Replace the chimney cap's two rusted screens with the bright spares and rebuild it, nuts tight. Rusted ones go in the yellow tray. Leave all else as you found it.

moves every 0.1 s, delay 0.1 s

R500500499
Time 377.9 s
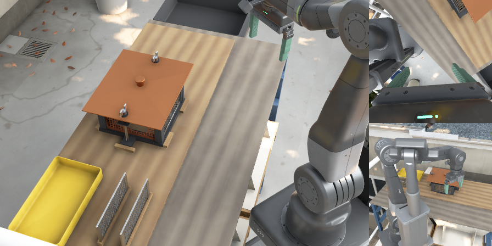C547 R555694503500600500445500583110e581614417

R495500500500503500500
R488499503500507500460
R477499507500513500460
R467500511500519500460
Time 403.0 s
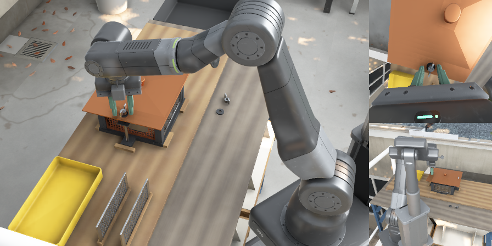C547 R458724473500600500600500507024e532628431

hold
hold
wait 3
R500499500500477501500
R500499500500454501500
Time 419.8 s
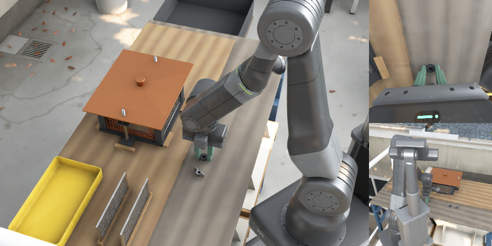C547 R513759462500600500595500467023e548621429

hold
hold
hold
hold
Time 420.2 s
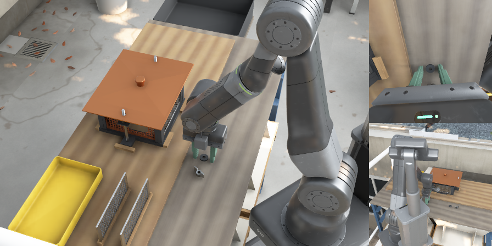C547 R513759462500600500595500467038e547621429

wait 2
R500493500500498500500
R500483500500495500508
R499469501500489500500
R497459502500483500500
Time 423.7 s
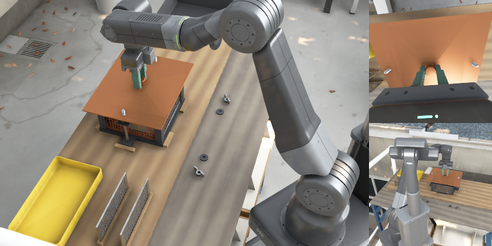C547 R468723502500600500532500595027e533631444

R501476500
R503475502
R508480510
R513487521
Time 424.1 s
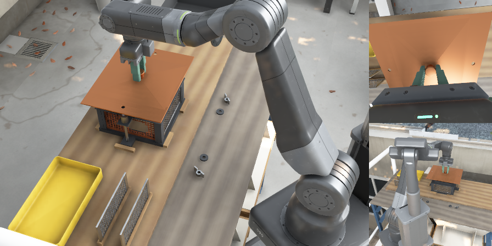C547 R468716502500600500532500595027e535629443

R520492533
R525494541
R528495545
R529496545
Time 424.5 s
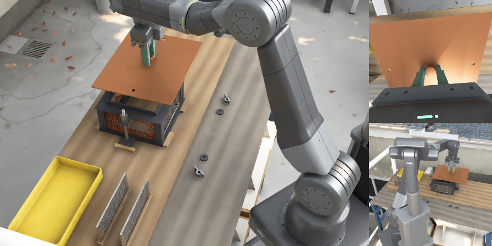C547 R476712515500600500532500595027e537630449

R529496545
R528497546
R528498546
R528498546501501500500
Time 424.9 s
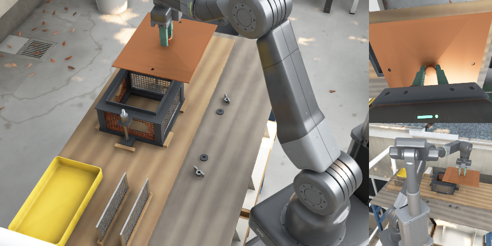C547 R488711536500600500532500595027e539634460

R528499545
R528503544
R526514541
R522525536
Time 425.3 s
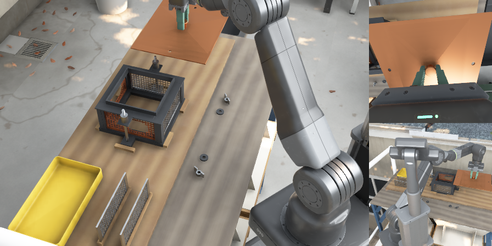C547 R502713558500600500533500595027e540644476

R516537526
R510545516
R505550507
R501549501500500500500
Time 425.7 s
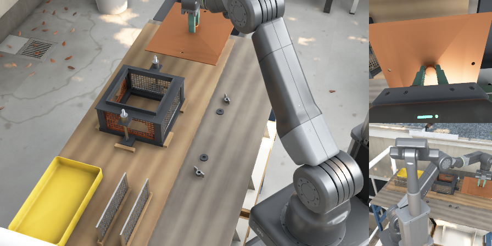C547 R508728569500600500533500594027e540650483

R500542498
R500534498
R500524498
R500517498
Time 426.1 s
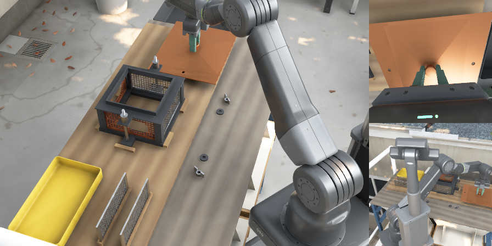C547 R508747569500600500533500594027e538655487

R500510498
R500507498500500500519
R500503499
hold
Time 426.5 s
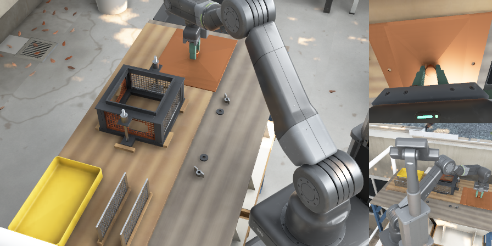C547 R508753569500600500533500594027e538657488

hold
hold
hold
hold
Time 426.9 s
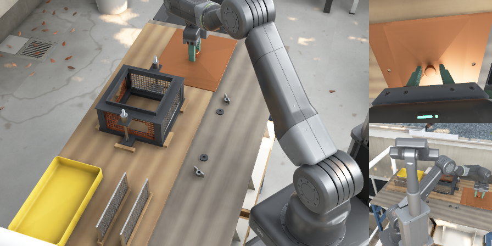C547 R508754569500600500533500594046e537658489

hold
R500490499
R499480498500500500490
R498466496
R496457493
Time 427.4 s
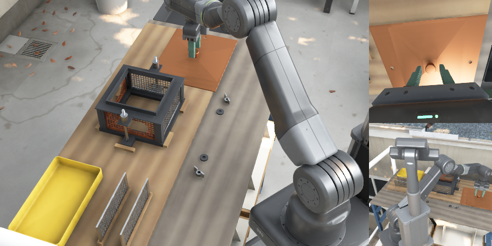C547 R508748569500600500533500594046e538656488

R491452487
R486454480
R480460472
R475467467
